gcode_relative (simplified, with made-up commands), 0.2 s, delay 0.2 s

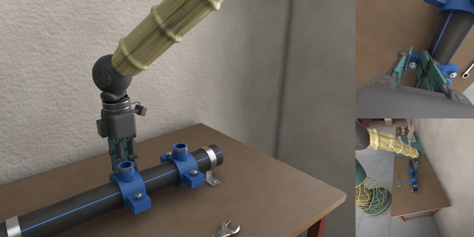R 839 4 94, 0 0 -100, -100 -4 0, 24. Camera 250 182 453, 80 -46 -37, -51 -86 -4

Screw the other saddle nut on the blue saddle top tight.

G91 G1 X3.8 Y2.3 Z1.8 A0.0 B0.0 C15.4 S24.1
